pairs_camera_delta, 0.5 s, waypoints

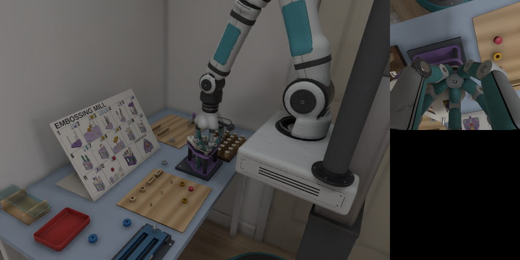R 45 61 1056, -5 88 46, -99 -10 8, 20, tips 0 -19 146, 17 -6 146, 10 14 146, -11 14 146, -17 -6 146. Base. Camera 686, 5 -88 -46

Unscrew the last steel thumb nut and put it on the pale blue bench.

position x=+0 y=+0 z=+0 rotation rx=+3.1 ry=-53.5 rz=-28.2 grip=-15 thumb thumb_x=+0 thumb_y=+10 thumb_z=-5 index index_x=-14 index_y=+3 index_z=-8 middle middle_x=-9 middle_y=-13 middle_z=-9 ring ring_x=+9 ring_y=-12 ring_z=-8 little little_x=+15 little_y=+6 little_z=-9 | base forward=+0 left=+0 turn_left=+0.0
